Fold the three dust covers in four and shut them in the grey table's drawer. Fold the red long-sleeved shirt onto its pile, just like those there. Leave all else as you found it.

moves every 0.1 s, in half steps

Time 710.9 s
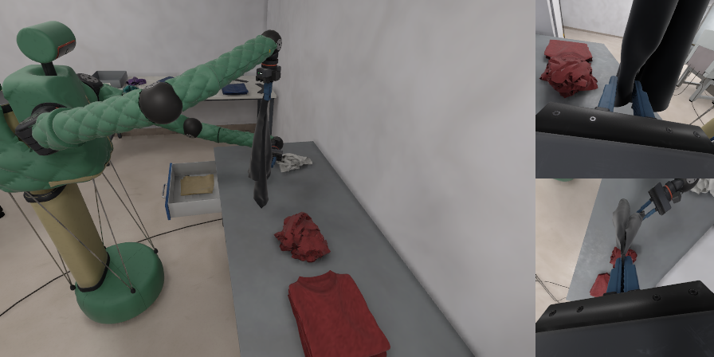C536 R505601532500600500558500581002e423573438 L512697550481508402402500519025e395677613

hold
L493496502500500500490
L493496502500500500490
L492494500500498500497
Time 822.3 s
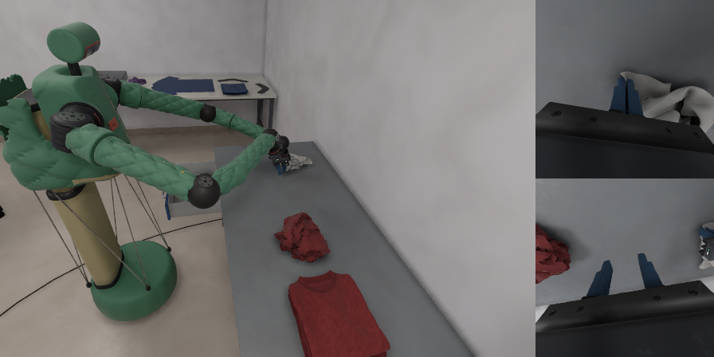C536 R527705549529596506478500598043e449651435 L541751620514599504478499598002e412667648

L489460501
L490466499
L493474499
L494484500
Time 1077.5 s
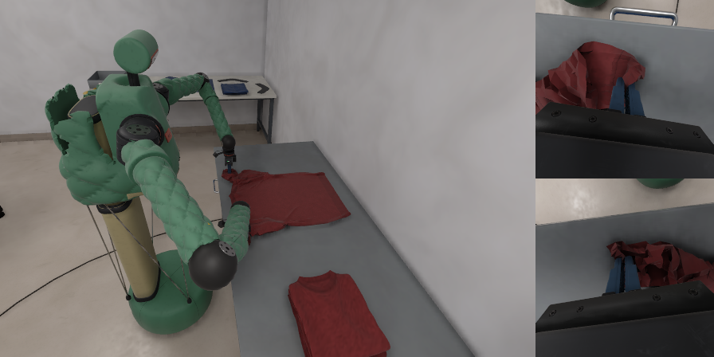C536 R482754463500600501466499594004e474641352 L451754613501600500492500600004e393639707

hold
R497504500 L497500500
R500496494 L497494506
R502486489 L498484511
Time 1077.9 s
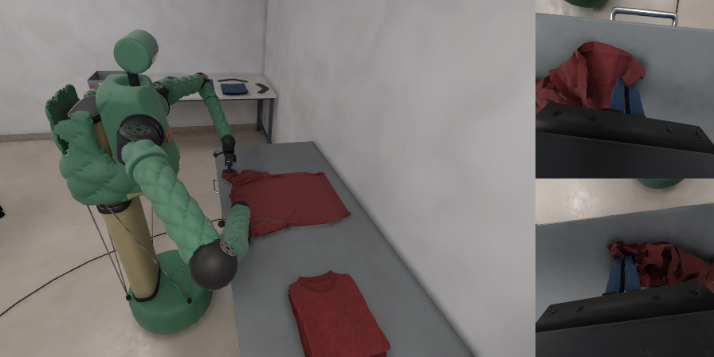C536 R482754463500600501466499594004e474641352 L451754613501600500492500600004e393639707

R507472480 L495470520
R507462474e478474480 L496460526
R506464476e482476487 L496462526
R505472483 L497472519
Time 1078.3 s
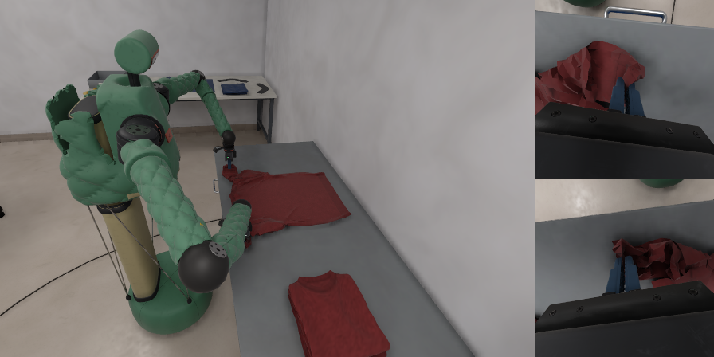C536 R484748459500600501466499594004e469637347 L451748618501600500492500600004e385635709

R502484491 L499486510
R503494497
hold
L499498499
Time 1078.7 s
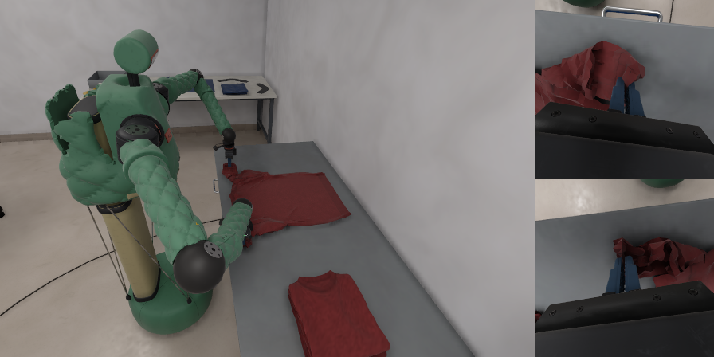C536 R485746458500600501466499594004e467636346 L451746619500600500492500600004e384634710

hold
R496498499499500499500
L496498499
R499498499
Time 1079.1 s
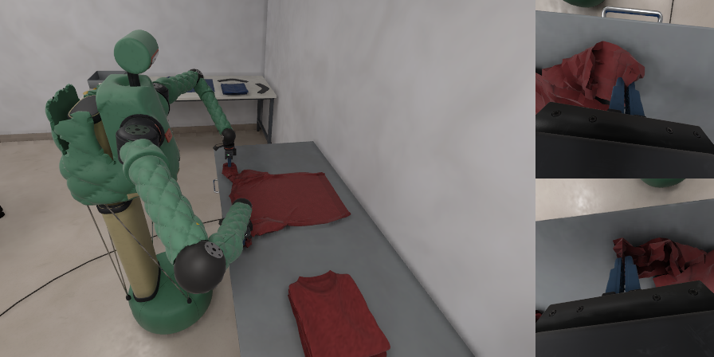C536 R484746458500600500466500594004e468636346 L451746619501600500492500600004e384634710

L497498500
hold
hold
hold
R506494487 L499492513
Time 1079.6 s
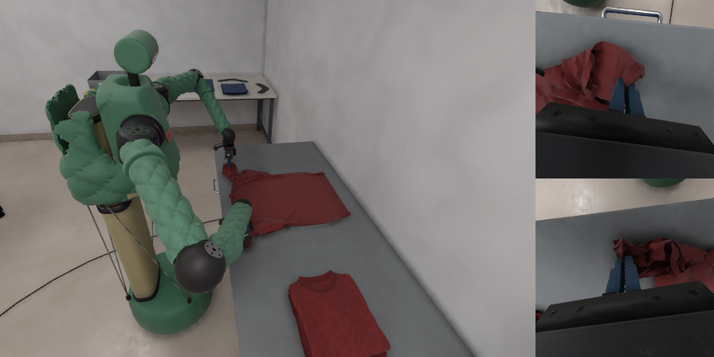C536 R485746458500600500466500594004e467636346 L451746619500600500492500600004e383634710

R515488471500498500500 L500486530
R528480450500496500500 L503478551500502500500
R535474437500496500500 L504472565500504500500
R540472431500496500500 L504470571501504501500
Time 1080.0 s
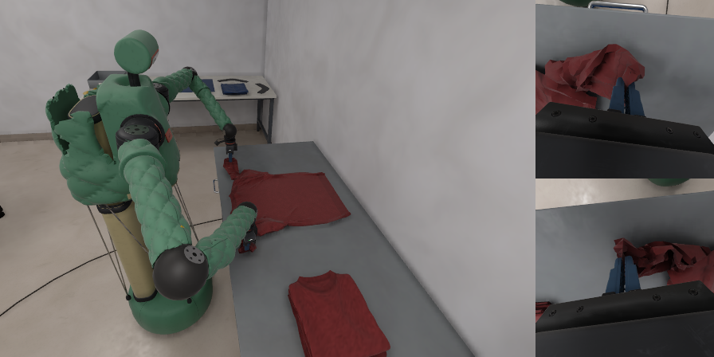C536 R491742447500600500464500593004e458633340 L452742630500600499494501600004e374632711

R542472433500496500500 L504470571501504501500e452482503
R542474433499494499500 L507470570500504500500e453482501
R544474432 L511468572500504500500
R543472437499496499500 L515466567501504499500
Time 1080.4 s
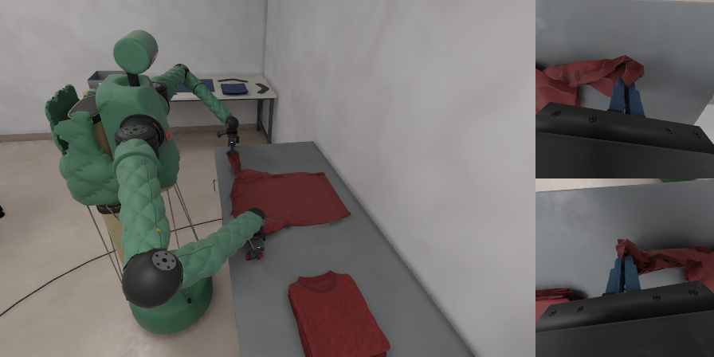C536 R500737434500600500461500592004e446630334 L454736644500600500497500600004e361628711

R548466441500496500500 L521464564
R551462449 L526462561
R554460454 L530460556
R560456460 L533458556
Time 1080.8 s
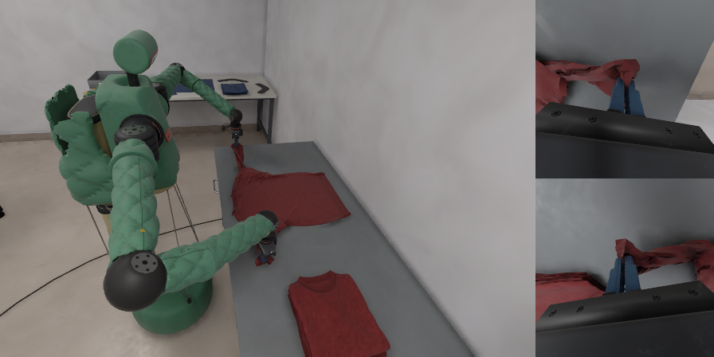C536 R510730423500600501459499591004e439628331 L459728657501600500498500600004e355627711

R560454463 L534458555
R559454464499500499500 L534458555
R559454464 L534458555
R559454464 L531458555
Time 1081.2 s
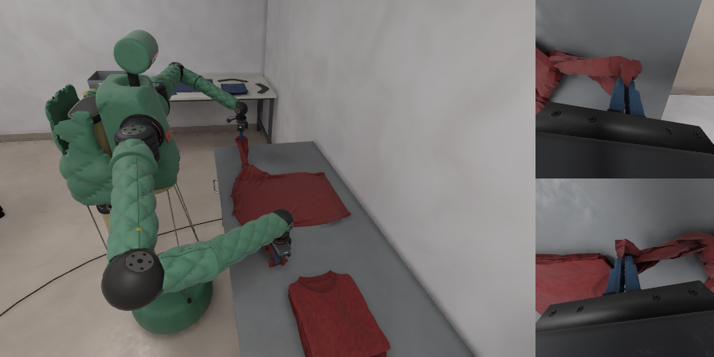C536 R523721416500600500459500591004e438626330 L467720668500600500498500600004e354626711

R558454466 L531458552
R548462470e522490506 L527464545
R533472478e517490505 L520474531
R516484488e514492505 L509486516
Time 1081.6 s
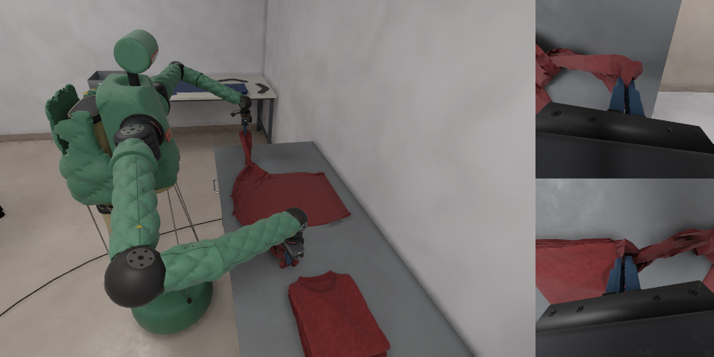C536 R532714411500600500459500591004e440625331 L472714676501600500498500600004e355625711

L500494506
hold
R497498500
hold
hold
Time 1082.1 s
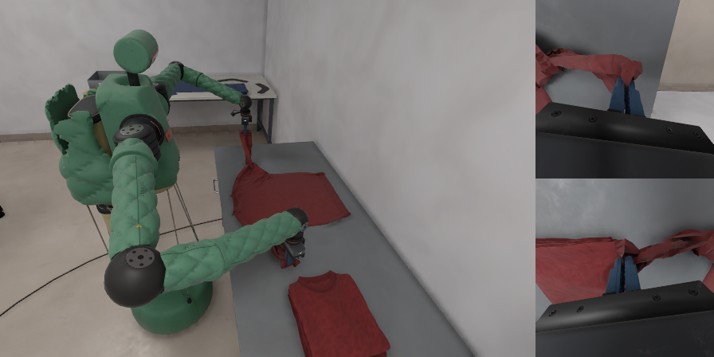C536 R533714411500600500459500591004e440624331 L472714676501600500498500600004e355624711

hold
hold
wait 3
R502490504500492500500 L503492497500508500500
R505484510500482500500 L511484494500518500500
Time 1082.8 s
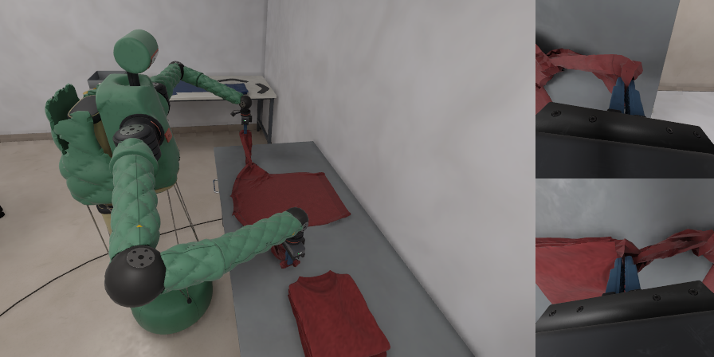C536 R533714411500600500457500590004e440624331 L472714676501600500499500600004e355624711

R509476516500472500500 L518476489500528500500
R513472522500466500500 L522470487500536500500
R516468525500462500500 L523466486500540500500
R516466525500460500500 L523466486500540500500
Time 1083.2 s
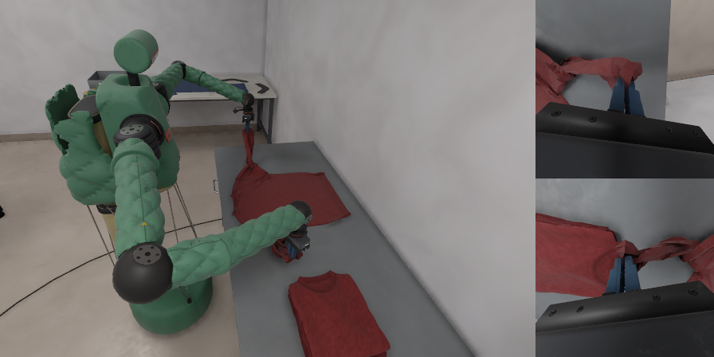C536 R536709415500600500438500579004e444623333 L477708674501600500523500597004e359623711

R514466523500458500500e525496509 L522468485500540500500e538486502
R513466525500458500500e535490515 L522466485500540500500e528490501
R513468525500460500500 L523466486500540500500
R516466525500460500500 L520470486500540500500
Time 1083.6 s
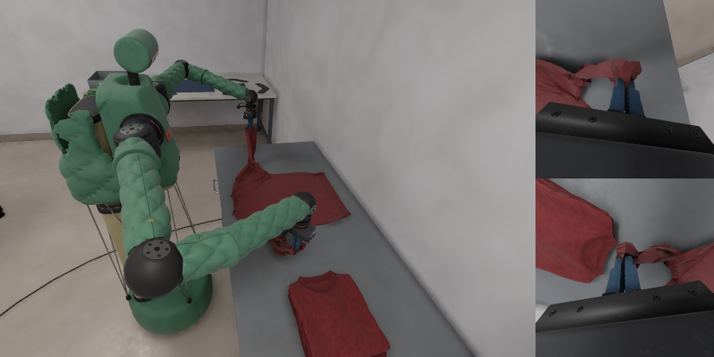C536 R539702420500600500418500557004e449622335 L482702671500600500549500587004e364622711

R514468523500460500500e525496514 L523468486500540500500e541482499
R514468523500460500500e535488518 L523468486500540500500e530486500
R511470523500462500500 L522470485500540500500e540486498
R511472523499462499500 L519476482501540501500e538492499
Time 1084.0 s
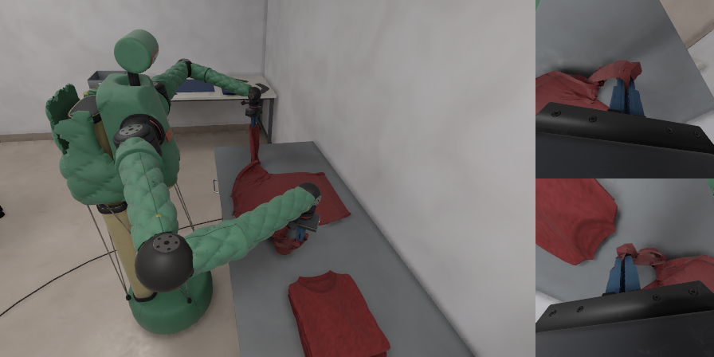C536 R542697425500600500405500533004e453620337 L487697668500600499571500570004e369620711

R510474525500460497500 L522472482501540499500e544484496
R510478525501460499500 L517478483500540500500e537490498
R508480524500460500500 L516478482500540500500e538488496
R507478525500460500500 L517478481500540500500e541490496
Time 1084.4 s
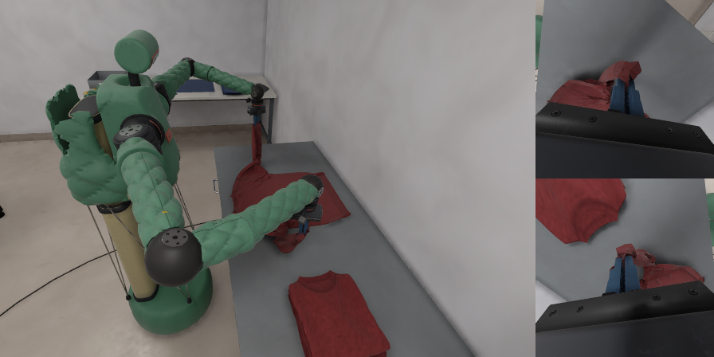C536 R545692430500600500400500505004e458618339 L491692665500600500588500547004e375617711

R509478526500460500500 L519478482501540499500
R507478525500460500500 L519478482500540500500
R507480525500460500500 L517478481500540500500
R507478525500458500500 L519476482500540500500
